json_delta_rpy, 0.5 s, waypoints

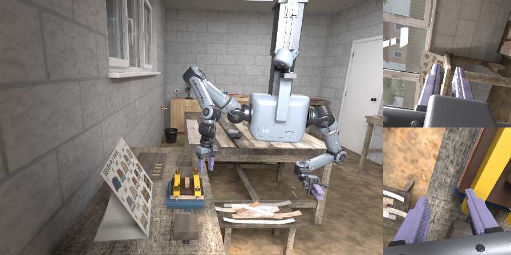R 341 -397 119, -1 0 -100, 63 -78 0, 52. L 327 172 19, 100 0 -1, -1 -1 -100, 20. Base. Camera 1419 -340 597, -96 -12 -24, -13 99 3

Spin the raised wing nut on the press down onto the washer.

{"right": {"position": {"x": -20.5, "y": -47.0, "z": -0.1}, "rotation": {"roll": 0.1, "pitch": -0.2, "yaw": 0.1}}, "left": {"position": {"x": 0.0, "y": -0.8, "z": -0.1}, "rotation": {"roll": 0.0, "pitch": 0.0, "yaw": -0.1}}}
